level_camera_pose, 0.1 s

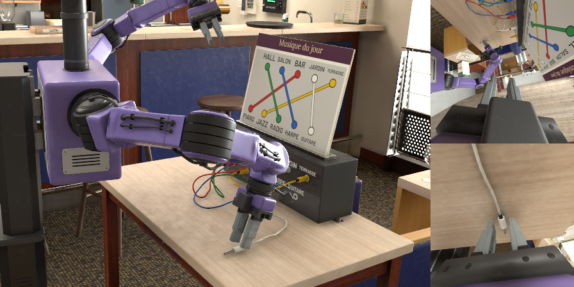R 81 616 1191, -30 93 -22, 60 0 -80, 30. L 7 183 1644, 37 62 -69, 92 -33 20, 24. Base. Camera 644, 1 30 95, 100 -3 0
R520654548470593478560500420030 L502546661537562431592467520024 B500500500

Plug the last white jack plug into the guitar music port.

R520657548470593478560500420030
